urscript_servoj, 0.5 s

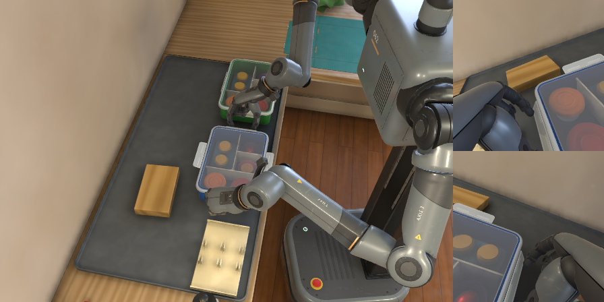R joints 36 78 -90 133 -4 -59 131, 422 -175 62, 9 29 -95, 92 -38 -3, 35, tips 16 11 123, 27 79 124, 6 44 74, -13 40 66. L joints 5 39 -34 118 25 -59 45, 503 118 65, -7 -30 -95, -99 14 3, 35, tips 17 -10 124, 27 -80 125, 6 -44 75, -13 -40 67. Torso joints 714. Camera 549 785 1126, -5 -63 -78, -100 7 0
servoj([0.6289, 1.3632, -1.5715, 2.3291, -0.0770, -1.0346, 2.2868]) # right
rq_move(163) # right
set_thumb([0.016, 0.011, 0.123]) # right
set_index([0.027, 0.079, 0.124]) # right
set_middle([0.006, 0.044, 0.074]) # right
set_ring([-0.013, 0.040, 0.066]) # right
servoj([0.0859, 0.6766, -0.5960, 2.0525, 0.4355, -1.0211, 0.7835]) # left
rq_move(162) # left
set_thumb([0.017, -0.010, 0.124]) # left
set_index([0.027, -0.080, 0.125]) # left
set_middle([0.006, -0.044, 0.075]) # left
set_ring([-0.013, -0.040, 0.067]) # left
set_torso([0.714])

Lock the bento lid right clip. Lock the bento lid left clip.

servoj([0.6222, 1.3280, -1.5736, 2.3026, -0.0835, -1.0415, 2.2885]) # right
rq_move(167) # right
set_thumb([0.017, 0.013, 0.123]) # right
set_index([0.026, 0.080, 0.125]) # right
set_middle([0.006, 0.044, 0.075]) # right
servoj([0.0858, 0.6588, -0.6154, 2.0324, 0.4152, -1.0117, 0.7869]) # left
set_thumb([0.017, -0.009, 0.124]) # left
set_index([0.027, -0.078, 0.125]) # left
set_middle([0.006, -0.044, 0.073]) # left
set_ring([-0.013, -0.040, 0.065]) # left
